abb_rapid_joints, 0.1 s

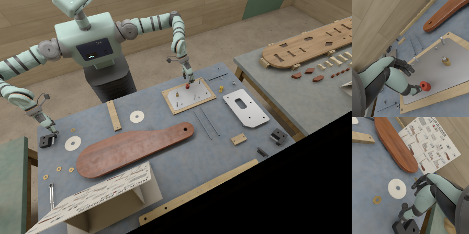R joints 54 89 -36 114 96 -71 51, 523 -323 98, -1 0 -100, 97 23 -1, 28, tips 13 11 92, 13 67 93, 5 36 63. L joints 24 94 -11 109 89 -73 67, 508 451 90, 1 0 -100, -97 -25 -1, 36, tips 13 -15 105, 20 -63 105, 5 -64 105. Torso joints 193. Base. Camera 1146 98 845, -48 20 -85, 42 91 -3
T_ROB_R: MoveAbsJ [53.6,88.5,-36.3,114.2,95.6,-70.6,50.7], vmax, fine, tool0;
T_ROB_R: g_MoveTo 28.3;
T_ROB_R: Set_thumb [13.1,10.8,91.9];
T_ROB_R: Set_index [12.9,67.0,92.6];
T_ROB_R: Set_middle [5.3,36.3,62.6];
T_ROB_L: MoveAbsJ [24.4,94.0,-10.9,109.1,88.7,-73.4,67.1], vmax, fine, tool0;
T_ROB_L: g_MoveTo 36.4;
T_ROB_L: Set_thumb [12.6,-14.6,104.6];
T_ROB_L: Set_index [20.5,-63.5,105.4];
T_ROB_L: Set_middle [5.2,-63.7,105.1];
Set_torso [192.5];
Set_base [0.0,0.0,0.0];

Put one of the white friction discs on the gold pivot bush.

T_ROB_R: MoveAbsJ [52.1,82.5,-38.4,111.1,88.5,-68.3,49.6], vmax, fine, tool0;
T_ROB_R: g_MoveTo 23.2;
T_ROB_R: Set_thumb [13.1,12.8,90.9];
T_ROB_R: Set_index [12.9,65.0,91.6];
T_ROB_R: Set_middle [5.2,37.3,62.6];
T_ROB_L: MoveAbsJ [24.3,94.1,-10.8,109.1,88.7,-73.4,67.1], vmax, fine, tool0;
T_ROB_L: g_MoveTo 36.6;
T_ROB_L: Set_thumb [12.7,-14.7,104.6];
T_ROB_L: Set_middle [5.2,-64.3,105.1];
Set_base [-0.1,0.0,0.0];
